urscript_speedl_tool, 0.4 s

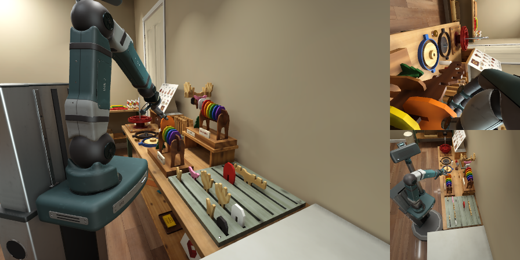R -159 208 1014, 58 74 35, -50 -2 87, 4, tips 15 35 124, 24 54 126, 7 55 126. Base. Camera 1254, 1 26 97, 100 -3 0

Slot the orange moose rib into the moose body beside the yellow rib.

speedl(in_tool([0.012, 0.000, 0.014, 0.00, 0.00, 0.00]), a=5)
rq_move(255)
set_thumb([0.000, 0.000, 0.000])
set_index([0.000, 0.000, 0.000])
set_middle([0.000, 0.000, 0.000])
set_base([0.000, 0.000, 0.000])
